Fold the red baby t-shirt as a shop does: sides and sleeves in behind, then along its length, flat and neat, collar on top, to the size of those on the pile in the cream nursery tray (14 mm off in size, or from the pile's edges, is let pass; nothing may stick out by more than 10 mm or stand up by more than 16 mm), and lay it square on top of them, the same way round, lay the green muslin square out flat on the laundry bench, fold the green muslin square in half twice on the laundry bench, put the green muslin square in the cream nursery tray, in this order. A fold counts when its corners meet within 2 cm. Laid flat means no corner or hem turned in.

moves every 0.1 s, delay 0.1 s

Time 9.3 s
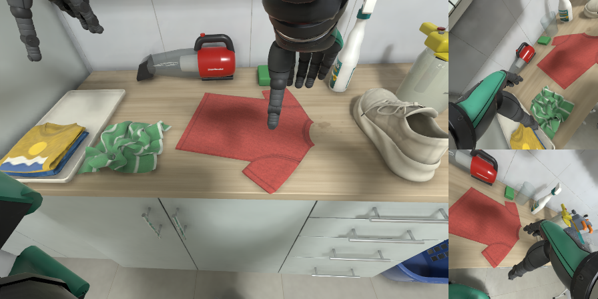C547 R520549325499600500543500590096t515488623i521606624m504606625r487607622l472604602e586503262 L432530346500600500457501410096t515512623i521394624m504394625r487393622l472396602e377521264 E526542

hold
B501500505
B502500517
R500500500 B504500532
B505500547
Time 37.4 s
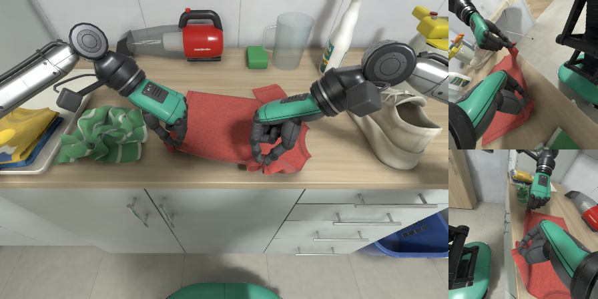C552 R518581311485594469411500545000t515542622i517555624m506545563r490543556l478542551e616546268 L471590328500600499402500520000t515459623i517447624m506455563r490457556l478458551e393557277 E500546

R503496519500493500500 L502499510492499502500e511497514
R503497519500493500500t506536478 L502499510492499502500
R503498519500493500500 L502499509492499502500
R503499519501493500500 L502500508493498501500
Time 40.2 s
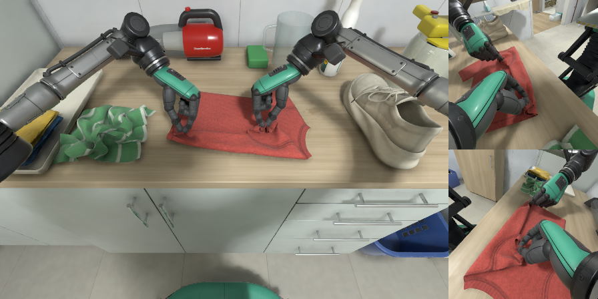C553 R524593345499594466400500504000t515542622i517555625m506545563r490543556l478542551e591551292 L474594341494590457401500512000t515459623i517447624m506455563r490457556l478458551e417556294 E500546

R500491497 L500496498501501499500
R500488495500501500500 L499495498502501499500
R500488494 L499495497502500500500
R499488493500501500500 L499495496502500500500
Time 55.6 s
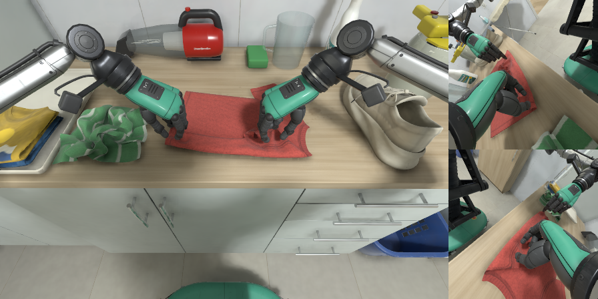C552 R528590332500600500402500481013t515527624i515566625m506544574r490540566l479539559e607550279 L468591334501600508402500519006t515468625i516439625m506456574r490460566l479461560e391556276 E500546

R501490506495505500500 L501490509493499501500
R502490511495505499500i500502500 L501491512492498501500t500502499
R503491514495505499500 L501491516492498502500t500501500
R504492516495506500500 L501492518492498502500t500502500i500498500
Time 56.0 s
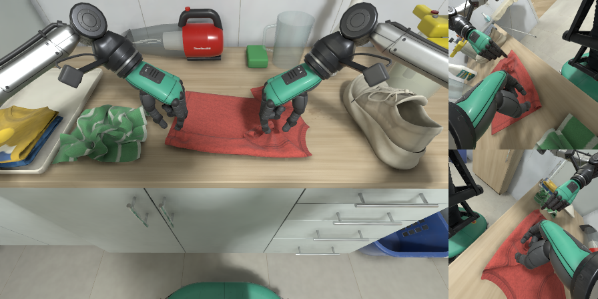C553 R528586335501600492401500488014t515526624i516567625m506544574r490540566l479539559e606548281 L468587338500600497401501516008t515470624i515437625m506456575r490460566l479461560e396555281 E500546

R504492518495506500500 L501493520493498501500
R504493520495505499500t500499500 L501493521494498501500i500498500
R504494520495504499500 L502494521494499502500
R504495519496504499500 L502495521494499502500t501501500i500499500e522488517
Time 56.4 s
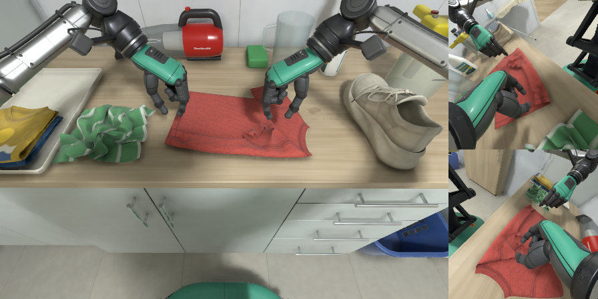C553 R530583343500599484400499496015t515526624i516568625m506544574r490540566l479539559e601547286 L469584347499599486401501514010t515471624i515436625m506456575r490460566l479461560e404553289 E500546

R504496517497504499500 L502496519495499501500
R504497514497503500500 L501496515497499501500
R502498508499502500500 L501498508
hold
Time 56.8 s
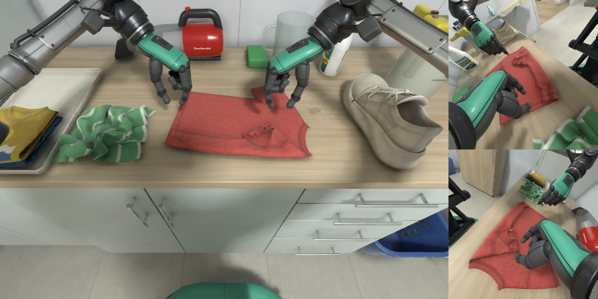C553 R532581349499598479400500502015t515525624i516568625m506544574r490540566l479539559e596546290 L469582354498598479401500512011t515472624i516435625m506456575r490460566l479461560e413549295 E500546

L500499500500500500500
hold
hold
R499500497501504500500
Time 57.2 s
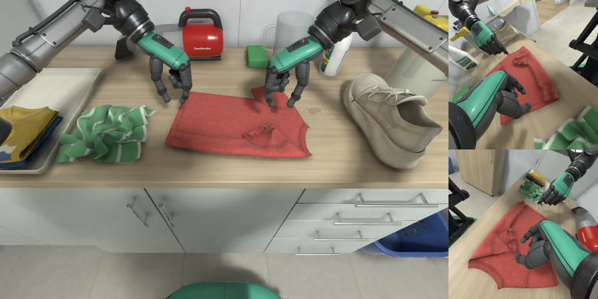C553 R532581350500598479400500502015t515525624i516568625m506544574r490540566l479539559e596546290 L469582354497598479401500512011t515472624i516435625m506456575r490460566l479461560e414548296 E500546

R497501493502507500500t500505499i500495499m500500499
R497501490503510501500t500501500i499499500m500500501
R496501489503511501500t501507499i501494499m500500499
R497503489504512501500t500500501i500500501m500500501
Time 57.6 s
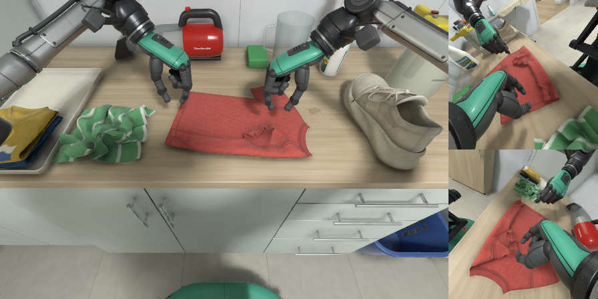C553 R531582347497598483401499514012t515528624i515566625m507544574r490540566l479539559e600546287 L469582354497598479401500512011t515472624i516435625m506456575r490460566l479461560e414548296 E500546

R496503489504514501500t501506499i501494499m500500499e519498482
R496503488504515501500t501516495i502484494m500500497r500500497l501501498e519496481
R496503488504515501500t500499500i499500500m500500501r499500500l501500500
R496504488505516501500t500503500i500497500m499500500r500500499l500500499
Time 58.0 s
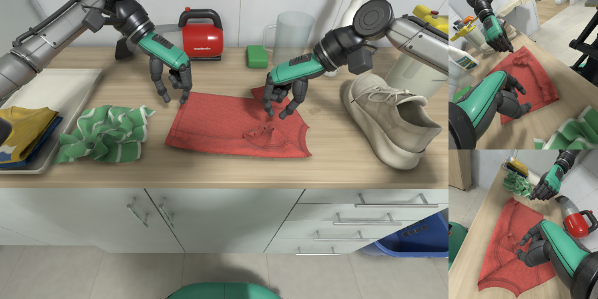C552 R529583342493599490406497534000t516538622i517554622m507544572r490540564l479539558e609546279 L469582354497598479401500512011t515472624i516435625m506456575r490460566l479461560e414548296 E500546

R496504488505516501500t499492503i498509504m500500502r500500502l500500501
R496505488505517502500t500501500i500499500r500500501
R496505489505518502500t501512496i502488496m500500498r500501498l500500499
R496505491505518501500t500501500i500498500m500500501r500500501l500500501
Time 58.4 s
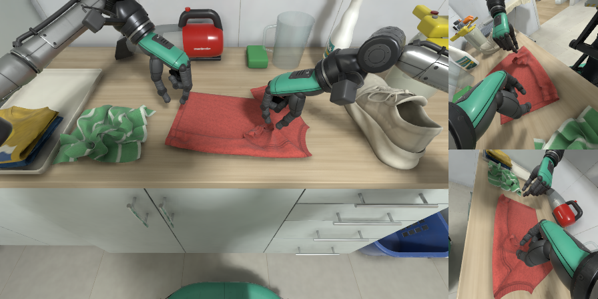C552 R527586338490599499418492557002t515534623i516559625m507544574r490540566l479539559e615545271 L469582354497598479401500512011t515472624i516435625m506456575r490460566l479461560e414548296 E500546

R497506492505518501500t500508498i501493498m500500499r500500499l500500499
R497506493505518501500t499494503i499506503m500500502r500500502l500500501
R498506494505517501500t500498501i500501501
R499505496504515501500t501510497i502489496m500500499r500500499l501500499
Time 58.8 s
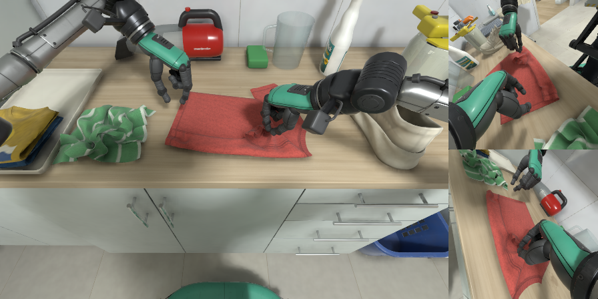C552 R526588335490599510436486576000t515538623i516555625m506544574r490540565l478539559e618546266 L469582354497598479401500512011t515472624i516435625m506456575r490460566l479461560e414548296 E500546

R499506498503512501500t500502500i500498499m499500500r499500500l501500500
R499506500502507500500t501512496i502489496m500500498r500500498l501500499
R500507500501502500500t500496502i499505502m500500501r500500501l500500501
R500506500t500499500i500501500m501500500r501500500
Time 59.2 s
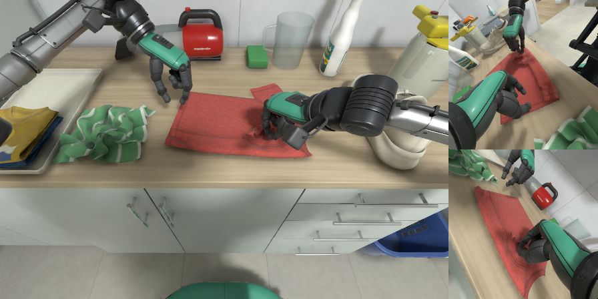C552 R525591334490598515448482584000t515541623i517552624m506544573r490540565l479539559e618548265 L469582354497598479401500512011t515472624i516435625m506456575r490460566l479461560e414548296 E500546

R500507500t500496501i499505501m500500501r500500501
R499507500i499503501
R499506501
R500506501t500499501
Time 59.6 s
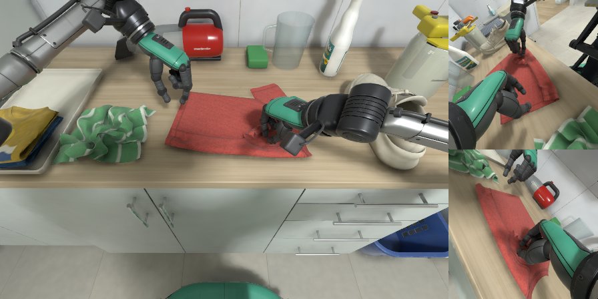C552 R525594334490598515448482583000t515537624i516557625m506544574r490540566l479539559e618549265 L469582354497598479401500512011t515472624i516435625m506456575r490460566l479461560e414548296 E500546

R500506500
R500505500
R500503500
R500502500
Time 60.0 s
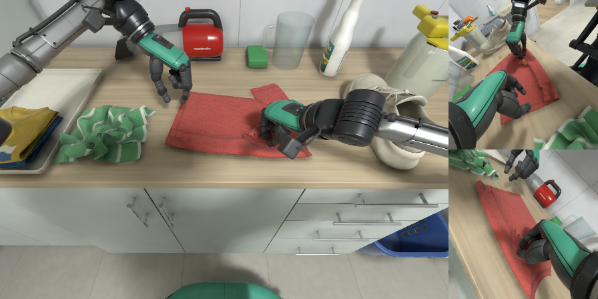C552 R525597335490598515448482583000t515537625i516557626m506544574r490540566l479539559e617550265 L469582354497598479401500512011t515472624i516435625m506456575r490460566l479461560e414548296 E500546

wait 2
R500499500
hold
R500501500
R500502500
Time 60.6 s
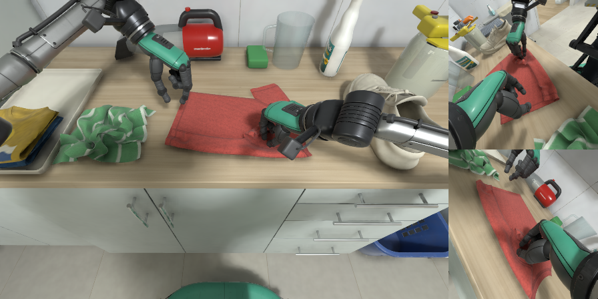C552 R525597335490598515448482583000t515537625i516557626m506544574r490540566l479539559e617550265 L469582354497598479401500512011t515472624i516435625m506456575r490460566l479461560e414548296 E500546

hold
hold
R499500501t500497500i500502500
R499500502
R498500502t500494500i500504500
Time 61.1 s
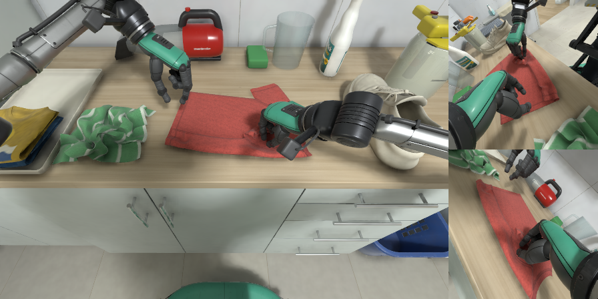C552 R525597335490598515448482583000t515536625i516558626m506544574r490540566l479539559e617551265 L469582354497598479401500512011t515472624i516435625m506456575r490460566l479461560e414548296 E500546

R498500503499500499500t500496500i500502500
R498500503t500493499i499505500
R498500502499500499500t500496499i499502500
R499500502499500499500t500492499i499506500
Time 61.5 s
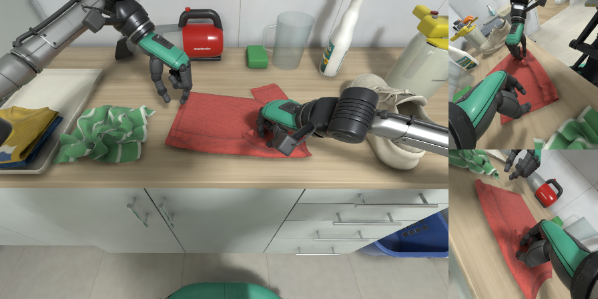C552 R524597336491599514448483584007t515530624i516562625m506544574r490540566l479539559e616551267 L469582354497598479401500512011t515472624i516435625m506456575r490460566l479461560e414548296 E500546

R499500503498500499500t500494500i500504500e497497506
R498500503498500499500t500491500i500507500
R498500503498500499500i500504500
R499500502498500499500t500492500i500506500
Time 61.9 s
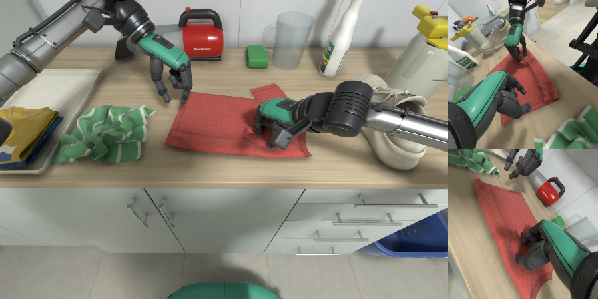C552 R523597337493599511447487584017t515523623i515567625m506544574r490540566l479539559e615551269 L469582354497598479401500512011t515472624i516435625m506456575r490460566l479461560e414548296 E500546

R499500502498500499500t500493501
R498500503498500499500t500492501i499505500
R498500503t500493501i499504500
R499500502499500499500t501493500i500504500
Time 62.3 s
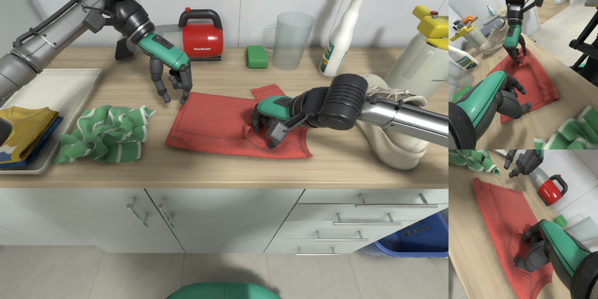C552 R523597339494600508447490584027t515516624i515573625m506544574r490540566l479539559e613551271 L469582354497598479401500512011t515472624i516435625m506456575r490460566l479461560e414548296 E500546

R499500502499500499500i500504500
R498501502499500499500t500494500i500504500
R498500502i500504500
R498500502499500499500t500495500i500504500
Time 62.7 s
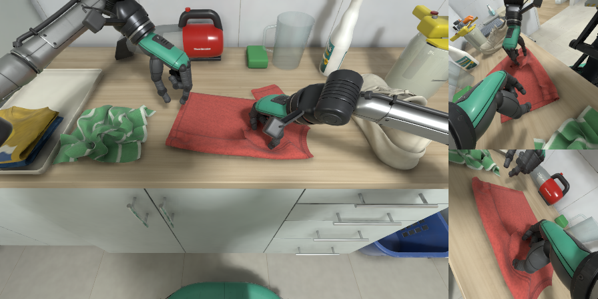C552 R522598339496600507447492584035t515511624i515578625m506544574r490540566l479539559e612551273 L469582354497598479401500512011t515472624i516435625m506456575r490460566l479461560e414548296 E500546

R498500503i500504500
R498500503499500500500t501495500i500504500
R499500502499500500500i500504500
R499500502t501495500i500505500
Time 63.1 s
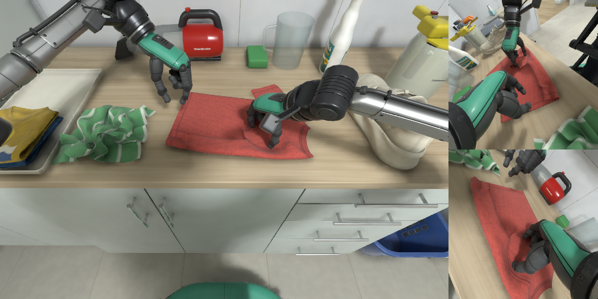C552 R521598341497600505447494585042t515506624i515582625m506544574r490540566l479539559e610551275 L469582354497598479401500512011t515472624i516435625m506456575r490460566l479461560e414548296 E500546

R498500502499500499500
R498500503t500495500i500504500
R498500503t500496500i500504500
R499500502t500495500i500504500
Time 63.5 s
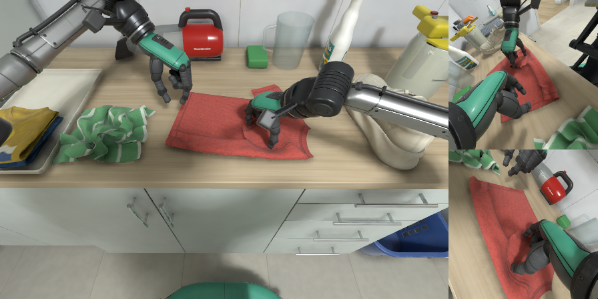C552 R521598342498600503447496585049t515501624i515587626m506544574r490540566l479539559e609551276 L469582354497598479401500512011t515472624i516435625m506456575r490460566l479461560e414548296 E500546

R499500502499500499500i500504500
R499500502t500496500i500504500
R499500502
R499500501
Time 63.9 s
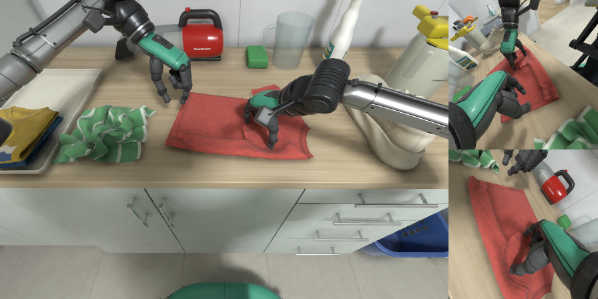C552 R520598343499600502447497585056t515497624i515593626m506544574r490540566l479539559e608552277 L469582354497598479401500512011t515472624i516435625m506456575r490460566l479461560e414548296 E500546

Rt499500500
Rt499501500
Rt499502500
R500499500t500502500
R500497500t500503500
R500495500
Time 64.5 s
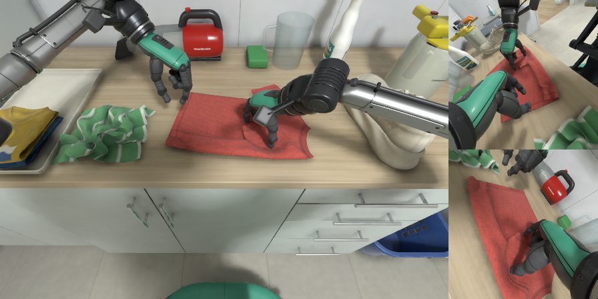C552 R520598343499600502447497585056t515498624i515593626m506544574r490540566l479539559e608552278 L469582354497598479401500512011t515472624i516435625m506456575r490460566l479461560e414548296 E500546

R500493500
R500492500
R500492500
R500493500t500502500
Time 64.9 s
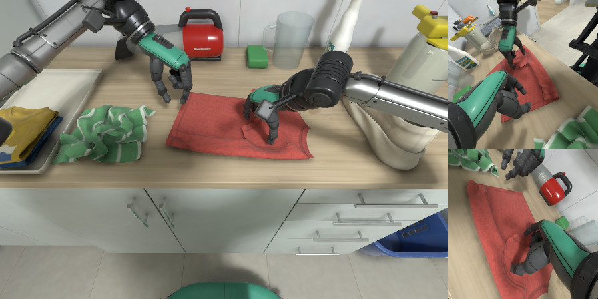C552 R520595343498600503447497585053t515500624i515593626m506544574r490540566l479539559e608551278 L469582354497598479401500512011t515472624i516435625m506456575r490460566l479461560e414548296 E500546

R500495500t500501500i500499500
R501497499t500503500i500498500
R504498499499499500500t500506501i500496501
R508498499t501515501i501487501m500500498r500500498l500500498
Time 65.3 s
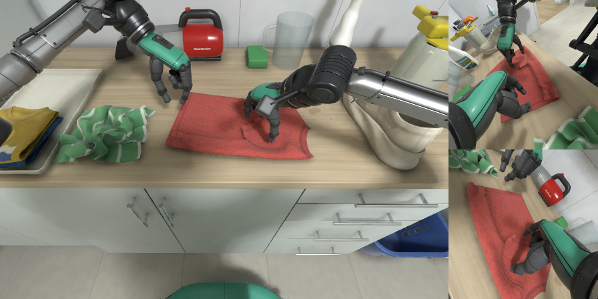C552 R520593343498600502447497584051t515502624i515592626m506544574r490540566l479539559e608550278 L469582354497598479401500512011t515472624i516435625m506456575r490460566l479461560e414548296 E500546

R512498499500498499500t500503500i500497500m500500501r500500501l500500501
R514499498499498499500t500502500m500500501r500500501l500500501
R515499498499498500500i499501499
R515500498499498500500t500507500i500495500m500500499r500500499l500500499
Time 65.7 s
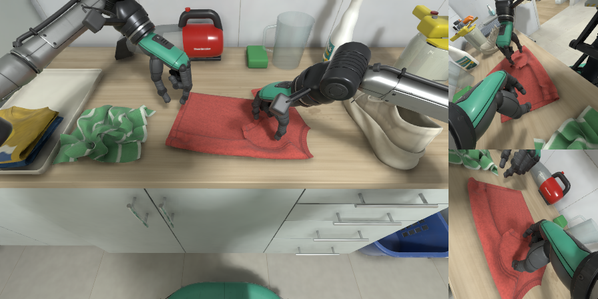C552 R526592342499600501444499583042t515509625i515587626m506544574r490540566l478539560e611549275 L469582354497598479401500512011t515472624i516435625m506456575r490460566l479461560e414548296 E500546

R513500498t500500499i500501500m500500499r500500499l501500500
R510499499499498499500t500503500i500497500m500499500r499500500
R507500499t500506499i501492499m500500499r500500499l501500500
Rt501521497i502477497m500500497r500501498l500500498
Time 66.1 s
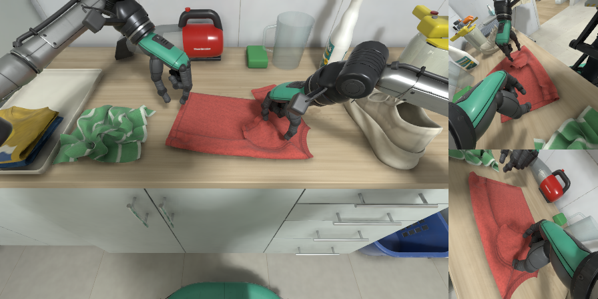C552 R531592342500600500442500581037t515511624i515584626m506543574r490540566l479539560e614547272 L469582354497598479401500512011t515472624i516435625m506456575r490460566l479461560e414548296 E500546

R501502499t499500500i500501500m500501500r500500501l500499500
R500503500t499494501i499506501m500500502r500500501l500500501
R500505500t499489501i499511501l500500501
R500506499m500500501
